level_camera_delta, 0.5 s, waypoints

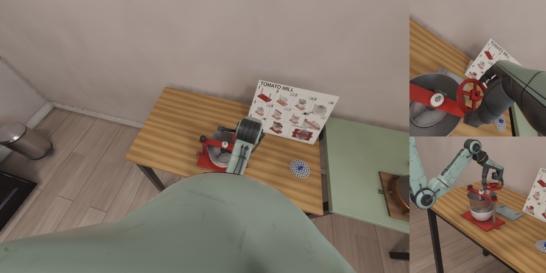R 182 692 416, 4 100 -2, 43 0 90, 61, tips 20 4 149, 20 115 151, 8 54 76, -14 51 67. Camera 941, 0 85 52, 100 0 0

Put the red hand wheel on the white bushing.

R419510496499519500485t500511500i500489502m500500500r500500501
